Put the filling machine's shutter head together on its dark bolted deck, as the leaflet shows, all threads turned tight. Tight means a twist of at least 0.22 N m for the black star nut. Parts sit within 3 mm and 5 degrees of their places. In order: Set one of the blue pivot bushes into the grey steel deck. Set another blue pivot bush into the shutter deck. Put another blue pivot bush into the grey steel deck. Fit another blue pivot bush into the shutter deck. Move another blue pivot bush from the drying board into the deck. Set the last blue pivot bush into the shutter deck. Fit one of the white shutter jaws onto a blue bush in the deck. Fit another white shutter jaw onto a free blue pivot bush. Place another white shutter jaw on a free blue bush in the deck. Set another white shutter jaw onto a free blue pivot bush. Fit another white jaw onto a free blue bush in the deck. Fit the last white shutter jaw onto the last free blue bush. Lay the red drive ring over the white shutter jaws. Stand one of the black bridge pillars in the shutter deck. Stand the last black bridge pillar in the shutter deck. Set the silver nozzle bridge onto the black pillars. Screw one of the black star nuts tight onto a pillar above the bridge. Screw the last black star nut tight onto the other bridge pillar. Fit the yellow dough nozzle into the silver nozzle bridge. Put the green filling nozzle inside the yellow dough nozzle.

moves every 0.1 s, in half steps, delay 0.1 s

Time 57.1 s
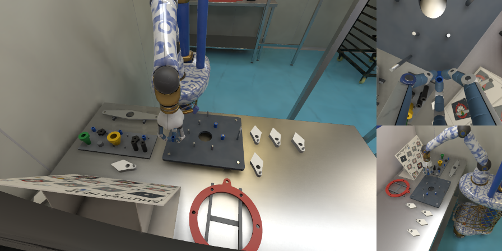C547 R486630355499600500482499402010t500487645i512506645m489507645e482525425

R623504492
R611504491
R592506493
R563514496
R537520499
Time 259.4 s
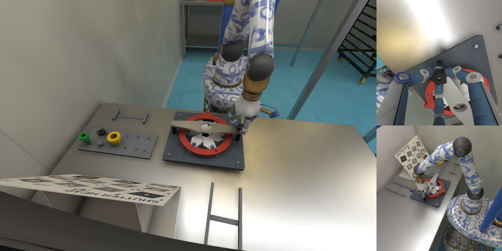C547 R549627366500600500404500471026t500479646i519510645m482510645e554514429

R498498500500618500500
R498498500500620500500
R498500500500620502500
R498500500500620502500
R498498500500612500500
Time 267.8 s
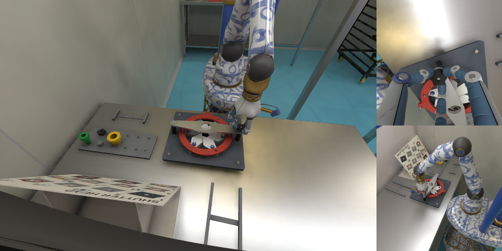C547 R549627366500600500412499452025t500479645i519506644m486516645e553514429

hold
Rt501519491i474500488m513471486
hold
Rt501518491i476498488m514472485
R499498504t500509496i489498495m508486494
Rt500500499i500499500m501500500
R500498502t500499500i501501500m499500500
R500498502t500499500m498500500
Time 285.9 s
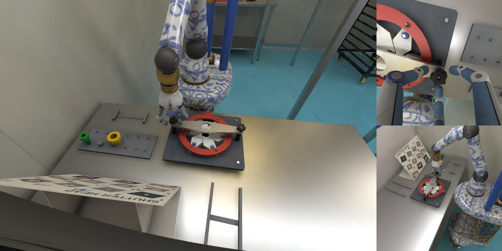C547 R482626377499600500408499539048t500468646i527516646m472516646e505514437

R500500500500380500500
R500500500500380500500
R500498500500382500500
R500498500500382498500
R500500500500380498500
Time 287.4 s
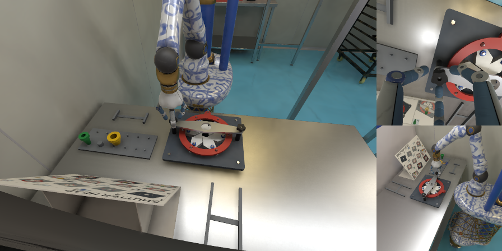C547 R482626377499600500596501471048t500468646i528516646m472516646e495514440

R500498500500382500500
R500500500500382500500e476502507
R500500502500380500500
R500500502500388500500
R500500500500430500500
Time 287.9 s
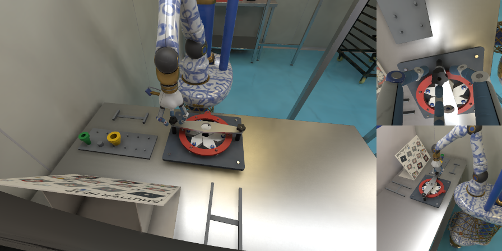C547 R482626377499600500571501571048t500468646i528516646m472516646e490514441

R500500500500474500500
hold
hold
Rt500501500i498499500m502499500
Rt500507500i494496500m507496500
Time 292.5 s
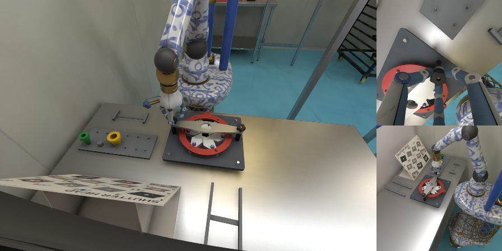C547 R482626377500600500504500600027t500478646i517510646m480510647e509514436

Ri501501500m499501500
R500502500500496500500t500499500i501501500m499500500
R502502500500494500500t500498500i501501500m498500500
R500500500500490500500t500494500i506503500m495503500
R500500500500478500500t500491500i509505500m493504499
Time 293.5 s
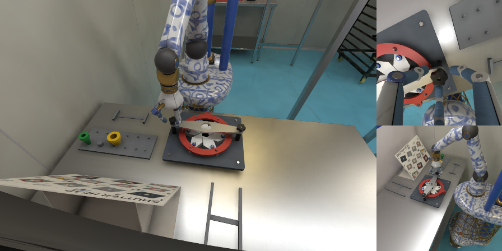C547 R482626377499600500443500582048t500468646i527516646m472516646e508514436

R500500500500380498500
R500498500500380498500
R500498500498382500500
R500500500498382500500
R500500500500380500500
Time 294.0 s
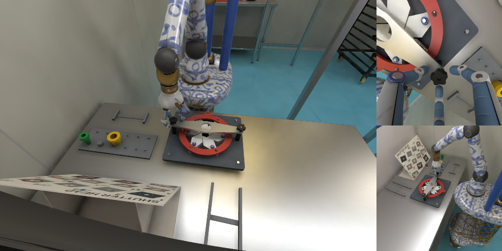C547 R482626377500600499401499488048t500468646i527516646m472516646e504514437

R500500500500380500500
R500500500500380500500
R500500500500382500500
R500500500500382500500
R500500500500380500500
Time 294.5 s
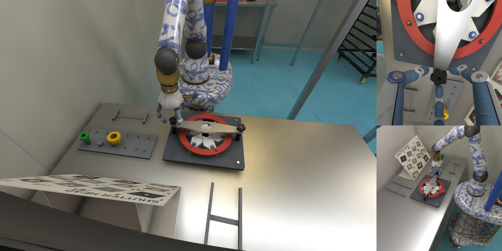C547 R482627377500600499464499407048t500468646i527516646m472516646e501514438

R500498502500380500500
R500498500500380500500
R500500500500382500500
R500500500500382500500
R500500500500380500500
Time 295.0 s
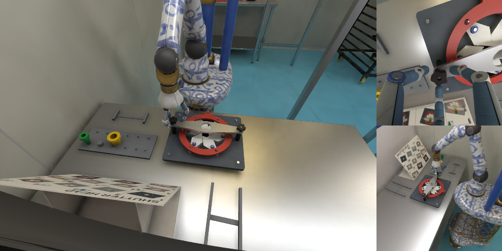C547 R482627377500600500566500425048t500468646i527516646m472516646e497514439

R498500500500380500500
R500500500500382500500
R500498500500380500500
R500498500500380500500
R500500500500382500500e478504507
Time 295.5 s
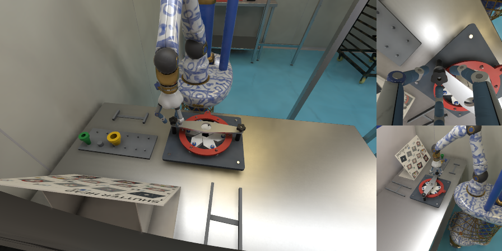C547 R482626377500600500597500524048t500468646i527516646m472516646e494514440

R500500500498382500500
R500500500498388500500
R500500500500428500500
R500500500
R500500500500496500500
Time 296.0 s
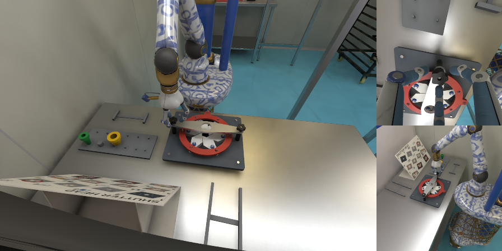C547 R482627377500600500546500589048t500468646i527516646m472516646e489515441

hold
Rt500502500i498499500m502499500
R500498500500502500500t500508500i493496500m507496500
Rt500511500i490494500m510495500
R500500502500504500500t500512500i490494500m510494500
Rt500502499i497498499m503498499
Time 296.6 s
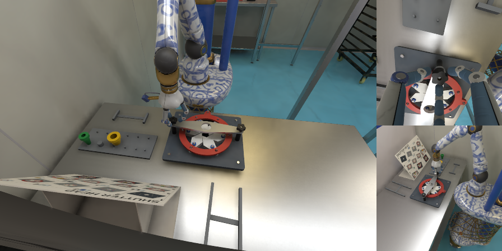C547 R482626377500600500546500589035t500475646i522513647m478513646e489515442

R500500500500506500500t500509495i488493493m511494494
R500500500500510500500t500517491i479487487m520488488
R500500500500522500500t500521489i475486484m524486485
R500498500500540500500t500519490i476486485
R498498500500574500500m522487486
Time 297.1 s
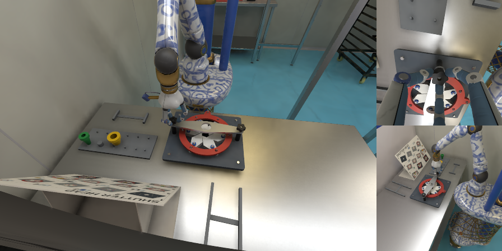C547 R482627377500600500554500584026t500479645i519511646m482511645e489515441

R500498500500602500500t500519491
R500498502500616500500
R500498502500620500500
R500498500500620500500
R500498500500620500500
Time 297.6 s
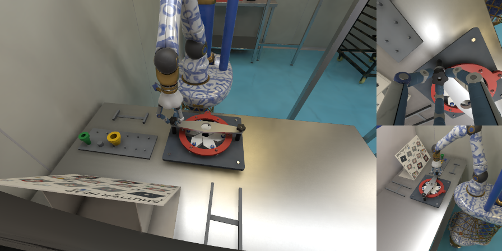C547 R482627377500600500599500512026t500479645i518511645m482511645e493514441

R500498500502620500500
R500498500502620500500
R500498500500620500500
R500498500500620500500
R500498500500618500500
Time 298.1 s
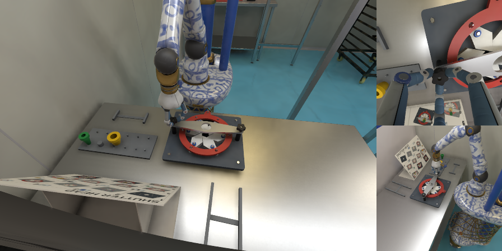C547 R482627377500600500557500418026t500479645i519511645m482511645e497514439

R500498500500618500500
R500498500500620500500
R500500500500620500500i477485485m521486487
R500500500500620500500
R500498500500620500500
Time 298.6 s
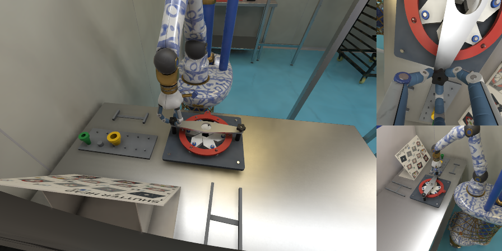C547 R482627377500600500454500411026t500479646i519511645m482510645e500514438

R500498500500620500500
R500500500500620502500
R500500500500620502500
R500500500500620500500
R498500500500620500500
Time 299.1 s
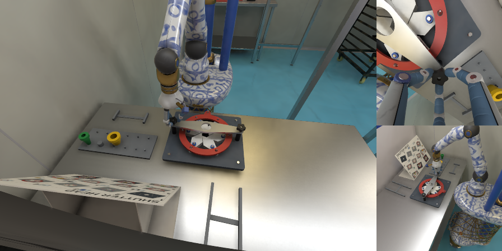C547 R482627377499600500400499500026t500479646i519511645m482510645e504514437

R498500500500618500500
R500498500500618500500
R498498500500620500500
R498500500502620500500
R498500500502612500500
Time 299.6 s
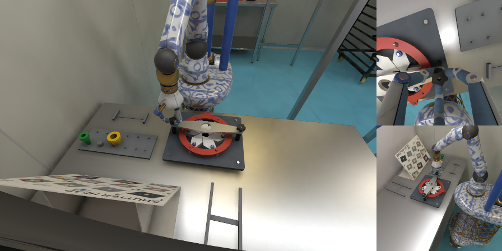C547 R482627377500600500453500588026t500479646i518511645m482510645e507514436

R498500500500572500500
R498498500500528502500
hold
hold
Rt500515493i483488490m517490491
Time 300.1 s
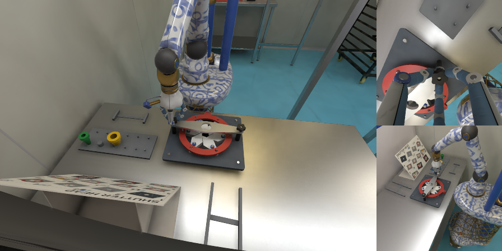C547 R482627377500600500505500600026t500479646i518511645m482510645e510514436

R498500500500496500500t500505498i494496497m506496497
Rt500499500i501500500m499500500
R498500500500496500500t500499500i501500500m499500500
R500500500500494500500t500498500i501500500m499501500
R500500500500488500500t500498500i502501500m499501500
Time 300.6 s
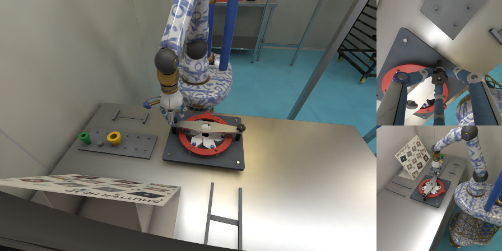C547 R482627377500600500503500600031t500477646i520512646m479511646e510514435

R500500500500476500500t500494500i505503500m496503500
R500500500500460500500t500493500i507503500m494504500
R500500500500428500500
R500500502500398500500i503501501
R498498501500384500500t500499501m498501501
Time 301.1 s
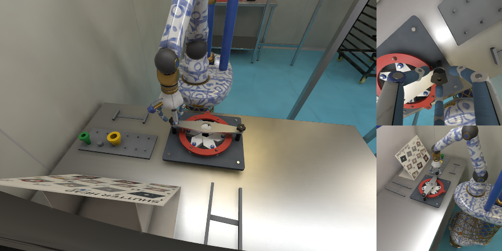C547 R482627377499600500462500592045t500469646i527515646m474515646e508514436

R500498500500380500500
R500500500500380500500
R500500500500380500500
R500500500500380498500
R500498500500380498500
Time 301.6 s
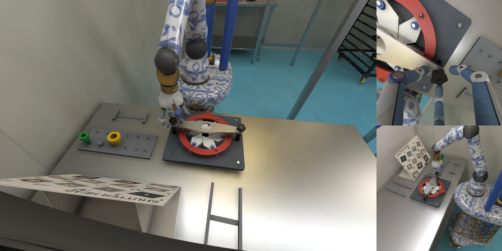C547 R482627377499600500400499509047t500468647i527516647m472516647e505514437

R500500500500380500500
R500500500500382500500
R500500500500382500500
R500498500500380500500
R500498500500380500500
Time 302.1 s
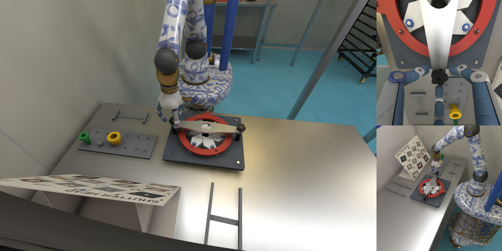C547 R482627377500600500445500417047t500468647i527516647m472516647e501514438

R500500500500380500500
R500500500500380500500
R500500500500380500500
R500500500500382500500
R500500500500380500500
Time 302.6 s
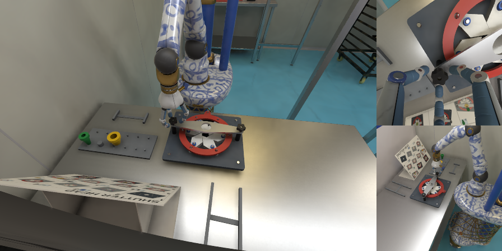C547 R482627377499600500549500413047t500468647i527516647m472516647e498514439

R500500500500380500500
R500500500500380500500
R500498500500382500500e478502505
R500498500500380500500
R500500500500380500500
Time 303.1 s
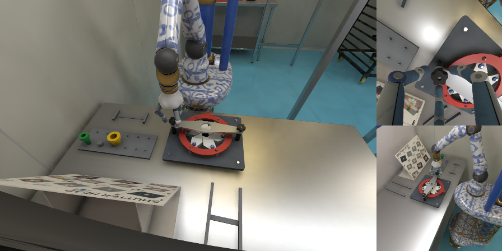C547 R482627377500600500600500502047t500468647i527516647m472516647e494514440

R500500500500380500500
R500500500500382500500
R500500502500390500500
R500500500500428500500
hold
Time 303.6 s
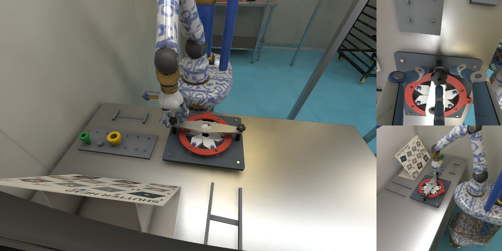C547 R482627377499600500550500587047t500468647i527516647m472516647e489515441

hold
hold
Rt500506500i495497500m505497500
Rt500512500i490494500m510494500
R500498500500502500500t500513500i489494500m511494500
R500498500500504500500t500503499i496498499m504498499
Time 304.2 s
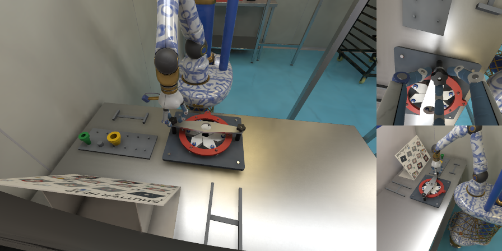C547 R482627377499600500546500589032t500477647i521512647m478512647e488515441

R500500500500506500500t500509496i489493494m512493494
R500500500500510500500t500517491i479488487m521488487
R500498500500524500500t500521489i474486483m526485483
R500498502500542500500i474487484m525485484
R500498502500572500500t500519490
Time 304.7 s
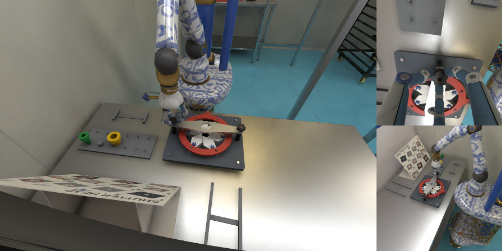C547 R482627377499600500557500582026t500480646i519510646m481511646e489515441

R502498500500600500500
R502498500500616500500
R500498500500620500500
R500498500500620500500
R500498500500620500500
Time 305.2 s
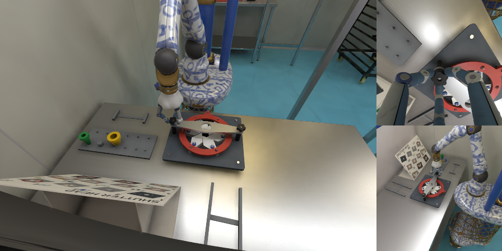C547 R482627377500600500600500502026t500480646i519510646m481511646e493514440

R500498500500620500500
R500498498500620500500
R500498498500618500500
R500498498500620500500
R500498498500620500500
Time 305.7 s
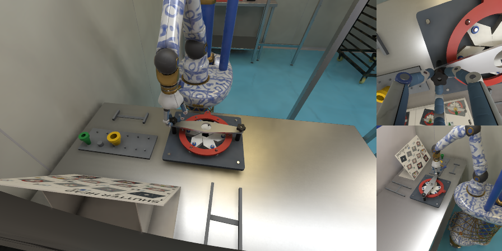C547 R482627377500600500549500413026t500480646i519510646m481511646e497514439

R500498498500620500500i474489485
R499498498500618500500
R499498498500620500500
R498498500500620500500
R498498500500620500500
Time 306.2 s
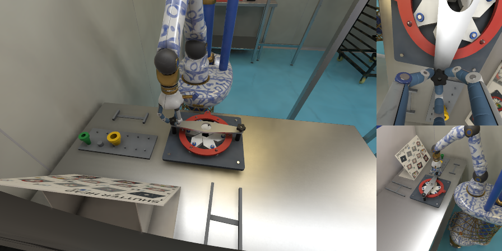C547 R482627377500600500445500416026t500480646i519510646m481510646e500514438

R498498500500620500500
R498498500500620500500
R498498500500618500500
R498498500500618500500
R498498501501620502500
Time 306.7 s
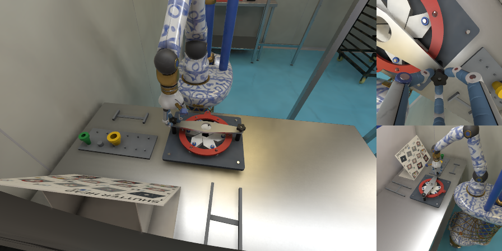C547 R482627377500600500400500509026t500480646i519510646m481510646e504514437

R498498501502620500500
R498498501500620500500
R498498501500620500500
R498498501502620500500
R500498502502612500500
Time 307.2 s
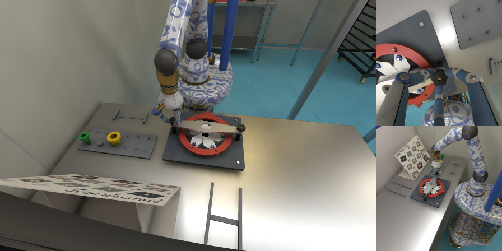C547 R482627377500600500462500592026t500480646i519510646m481510646e507514436

R500498502500570502500
R500498502500528502500
hold
hold
R500498502500498500500t500515493i480491489m520490489
R500498502500496500500t500505498i493497497m507496497
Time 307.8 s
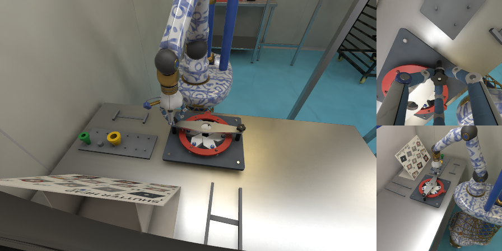C547 R482627377499600500504500600026t500480646i518510646m481510646e510515435

Rt500499500i501500500m499500500
R500498502500496498500t500499500i501501500m499501500
R500500500500494498500t500499500i501501500m499501500
R500500500500490500500t500499500i502501500m499501500
R500500502500476500500t500494500i505503500m496503500
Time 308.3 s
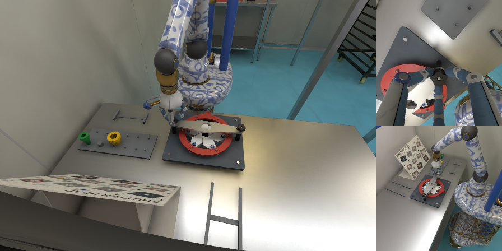C547 R482627377500600500501500600031t500477646i520511646m478511646e509515435

R500498502500460500500t500491500i506504500m494505500
R500500500500428500500i505503500m495504500
R500500498500398500500i503502500
R500500500500384500500m499501500
R500498500500382500500
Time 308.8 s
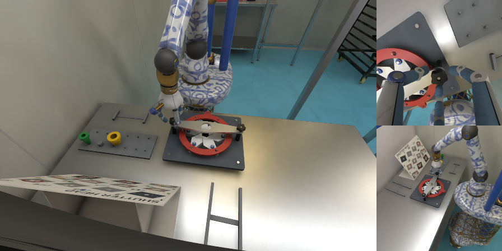C547 R482627377500600500451500587046t500468646i527515646m472516646e508514436

R500498500500380500500
R500500500500380500500
R500500500499380498500
R500500500500380498500
R500498500500382500500
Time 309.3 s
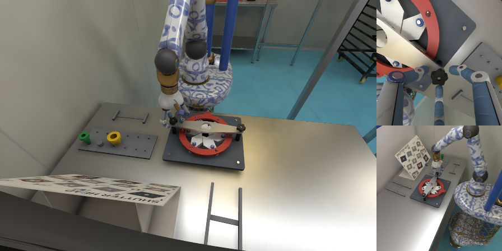C547 R482627377500600500400500498047t500468646i527515646m472516646e504514437

R500500500500382500500
R500500500500380500500
R500500500500380498500
R500498500500382498500
R500498500500382500500
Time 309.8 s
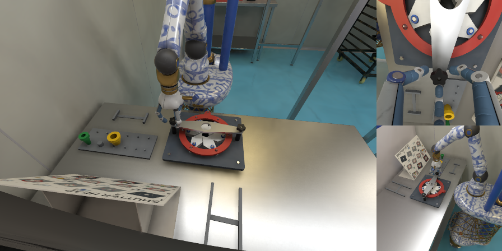C547 R482627377500600500455500411047t500468646i527515646m472516646e500514438

R500500500498380500500
R500500500498380500500
R500500500500380500500
R500500500500380500500
R500500500500382500500
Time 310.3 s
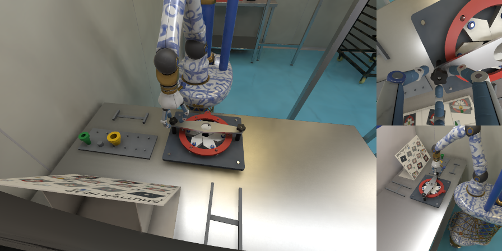C547 R482627377500600500558500419047t500468646i527515646m472516646e497514439

R500498502500382500500
R500498502500382500500
R500500500500380500500
R500500500500380500500e476502505
R500500500498380500500
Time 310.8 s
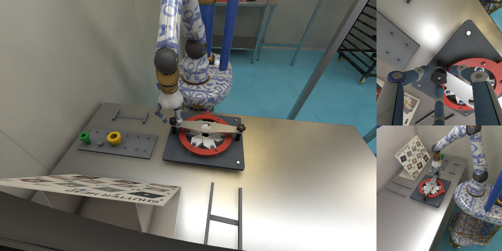C547 R482627377500600500599500513047t500468646i527515646m472516646e493514440

R498500500498382500500
R500500500500390500500
R500498500500430500500
R500500500500472500500
hold
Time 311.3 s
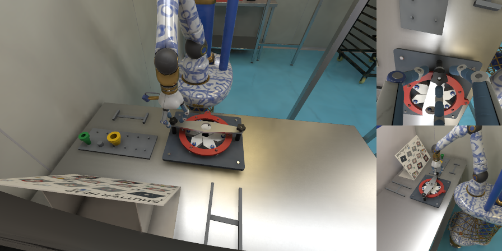C547 R482627377500600500547500588047t500468646i527515646m472516646e488515441

hold
Rt500502500i498499500m502499500
R500498500500502500500t500508500i493496500m507496500
R500498500500504500500t500512500i490495500m510494500
Rt500512500i490495500m510494500
